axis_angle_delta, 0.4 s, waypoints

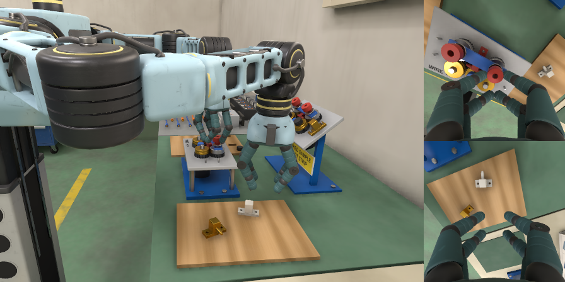R 496 -290 136, 1 1 -100, 94 -35 0, 31, tips 19 -23 131, 19 24 131, -19 23 131, -19 -23 131. L 429 -49 140, 0 0 -100, 48 -88 0, 24, tips 19 21 131, 19 -19 130, -19 -8 126, -19 8 126. Base. Camera 308 -759 392, 16 93 -34, 99 -16 3

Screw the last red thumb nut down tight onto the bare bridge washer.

right position: 0.0 0.0 0.0; gripper: 3.1; thumb: 0.0 -0.1 0.0; index: 0.0 0.0 0.1; middle: 0.0 0.0 0.0; ring: 0.0 0.0 0.0
left position: 0.2 -0.1 0.0; rotation: 0.01 0.01 1.00 8.9; gripper: 3.4; thumb: 0.0 0.6 0.0; index: 0.0 -0.4 0.0; middle: 0.0 -1.3 0.3; ring: 0.0 1.3 0.3
base: 0.1 0.1 0.0
